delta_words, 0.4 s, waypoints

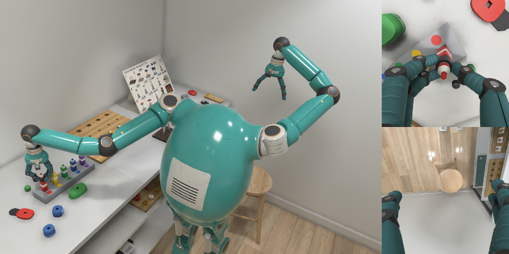R 444 663 1380, 0 100 0, -85 0 53, 126, tips 0 -75 146, 12 74 147, -12 74 147. L -561 1004 1044, 1 100 1, -93 1 -38, 13, tips 0 16 145, 12 -17 147, -12 -12 145. Base. Camera 1896, 5 55 84, 100 -9 0

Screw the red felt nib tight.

R right 0 L away 2 cw 54 tipleft 1 close 13t500488496i500514495m500507497 B500500500
